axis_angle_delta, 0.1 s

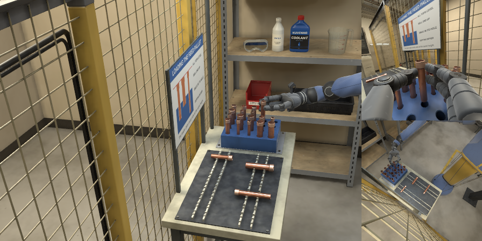R 807 -547 155, 53 85 3, 84 -52 -15, 14, tips 0 -19 176, 15 16 178, -15 19 178. Base. Camera 139 1022 976, 52 -72 -46, -83 -55 -7

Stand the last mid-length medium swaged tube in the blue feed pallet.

position: 0.0 0.1 -0.3; rotation: -0.46 -0.54 -0.70 0.3; gripper: 0.0; thumb: 0.0 2.1 -0.9; index: 0.0 -1.4 -0.6; middle: 0.0 -1.5 -0.5
base: 0.0 0.0 0.0
